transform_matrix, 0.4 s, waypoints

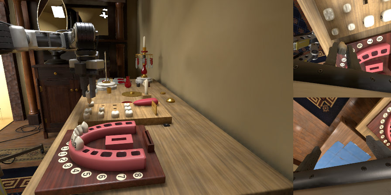R 395 -81 287, 0 0 -100, 0 100 0, 110. L 300 368 135, 0 1 -100, 99 14 0, 22. Base. Camera 779 -109 298, -44 86 -26, 89 46 1
right matrix: -1.000 0.000 0.000 0.395 0.000 1.000 0.000 -0.081 0.000 0.000 -1.000 0.287; gripper: 0.110
left matrix: -0.135 0.991 -0.004 0.300 0.991 0.135 0.008 0.368 0.008 -0.003 -1.000 0.135; gripper: 0.022
base: 0.000 0.000 0.000

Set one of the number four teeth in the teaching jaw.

left matrix: 0.276 0.961 -0.002 0.391 0.961 -0.276 0.003 0.277 0.003 -0.002 -1.000 0.131; gripper: 0.000
